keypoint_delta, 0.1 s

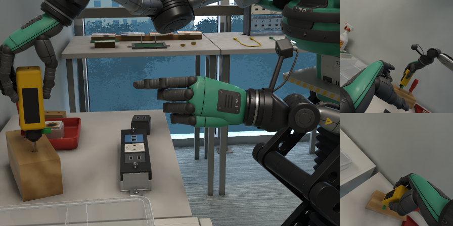R -246 210 791, -1 100 -1, -95 -1 -32, 36, tips 16 21 124, 21 71 125, 4 71 125, -13 71 121, -28 67 109. L -13 200 755, -80 14 59, 59 37 71, 72, tips 15 12 123, 15 -106 124, 6 -44 80, -10 -40 66, -22 -39 60. Base. Camera 394, 0 30 95, 100 1 0

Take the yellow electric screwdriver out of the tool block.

R500500500486499495515500504t501540485i499477493m500488496r500494499l500500500 L500500500503502503498498497t500500500i500500500m500500494r500500500l500500500 B500500500
